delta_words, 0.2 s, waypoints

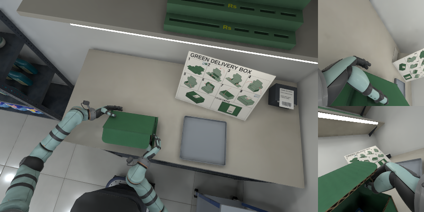R -25 902 170, -8 25 97, 97 -20 14, 0, tips 14 34 104, 18 45 105, 4 43 104. L -211 920 301, 98 -2 -18, -13 -76 -64, 81, tips 13 10 103, 18 -89 104, 3 -90 105. Base. Camera 1861, 1 94 34, 100 -1 0

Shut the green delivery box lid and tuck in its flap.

R left 1 down 2 tipaway 0t498527484i498473484m500499500 L left 2 near 1 tipaway 0t500500500i500500500m500500500 B500500500
